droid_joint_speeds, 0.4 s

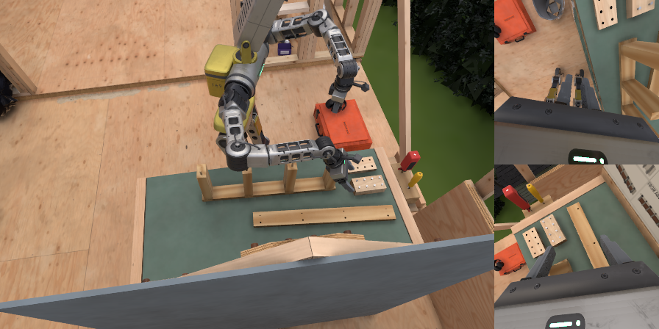R joints 126 67 -124 97 87 -55 24, 554 -380 262, 60 3 -80, 9 -100 3, 86. L joints 117 -4 -103 65 120 -89 56, 454 -71 288, 0 0 -100, -16 -99 0, 18. Torso joints 471. Base. Camera 379 -1027 1317, -18 49 -85, 96 27 -4

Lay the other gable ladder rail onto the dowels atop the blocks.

[-0.48, -0.16, 0.05, -0.59, 0.45, -0.22, -0.79, 0.22, 0.00, 0.00, 0.00, 0.00, 0.00, 0.00, 0.00, 0.84, 0.000, 0.000, 0.000, 0.000]
